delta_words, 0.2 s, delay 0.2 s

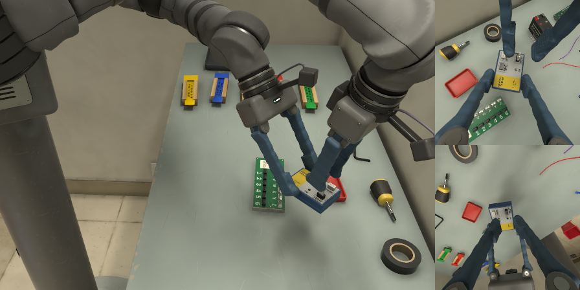R 169 434 487, -18 97 18, -71 0 -70, 26. L 145 484 532, 43 79 -44, -71 0 -70, 54. Camera 601, 0 61 79, 100 0 0

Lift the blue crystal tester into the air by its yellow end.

R right 1 down 15 L right 0 close 10
